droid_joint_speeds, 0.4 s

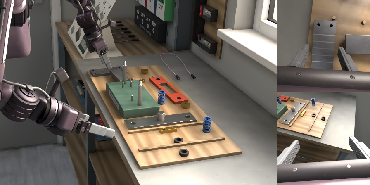R joints -4 126 -101 138 69 15 -119, 255 -395 184, 84 22 -49, 32 -94 12, 110. L joints 68 79 -91 114 -51 -25 -60, 458 348 56, 37 2 -93, 6 -100 0, 63. Torso joints 765. Base. Camera 60 -1318 698, 28 87 -41, 95 -30 3

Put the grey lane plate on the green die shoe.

[0.00, 0.00, 0.00, 0.00, 0.00, 0.00, 0.00, 0.00, -0.01, 0.00, 0.00, 0.00, 0.02, -0.02, 0.01, 0.43, 0.000, 0.000, 0.000, 0.000]
